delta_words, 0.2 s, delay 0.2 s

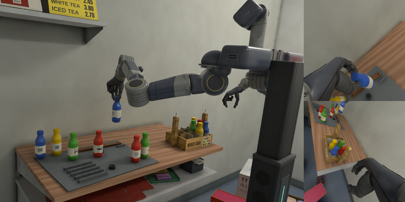R 559 315 1701, 0 100 0, -99 0 16, 38, tips 15 21 124, 24 73 125, 7 73 125, -9 40 66, -21 39 60. L -171 263 1382, 0 100 0, 54 0 -84, 23, tips 15 -27 124, 24 -66 125, 7 -64 125, -10 -43 56, -22 -42 51. Base. Camera 564, 1 19 98, 100 -8 0

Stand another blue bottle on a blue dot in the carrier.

R right 0 open 1t500500500i500499500m500499500r500500499l500500499 L right 81 down 9 away 67 cw 8 close 15t501486496i499508498m500507498r500500500l500500500 B500500500
